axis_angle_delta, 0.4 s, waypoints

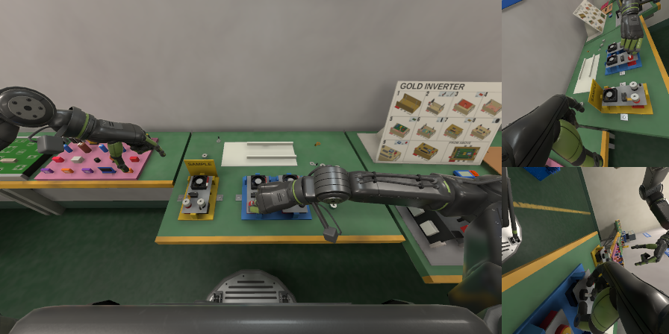R 343 -44 32, 47 13 -87, -27 96 0, 17, tips 17 25 107, 17 70 107, 6 43 70, -10 41 61, -22 40 55. L 419 304 146, 0 0 -100, -58 82 0, 59, tips 15 4 124, 15 -97 125, 7 -44 74, -10 -40 66, -21 -39 59. Base. Head 0 50. Camera 98 1 500, 64 0 -77, 0 -100 0

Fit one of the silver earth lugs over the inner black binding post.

right position: 0.5 -0.5 1.5; rotation: -0.80 0.44 0.40 0.6; gripper: 1.7; thumb: 0.0 0.0 0.0; index: 0.0 -0.1 0.0; middle: 0.0 0.0 0.4; ring: 0.0 0.0 0.4; little: 0.0 0.0 0.3
left position: 0.0 0.0 0.0; gripper: 5.9; thumb: 0.0 0.1 0.0; index: 0.0 0.0 0.0; middle: 0.0 0.0 0.0; ring: 0.0 0.0 0.0; little: 0.0 0.0 0.0
base: 0.0 0.0 0.0
